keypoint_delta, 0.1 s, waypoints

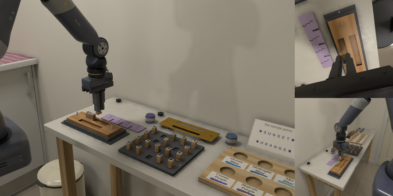R -173 408 968, 1 100 0, -61 0 -79, 13. Camera 493, 0 36 93, 100 -1 0

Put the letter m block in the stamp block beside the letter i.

R491522505496499496504499506
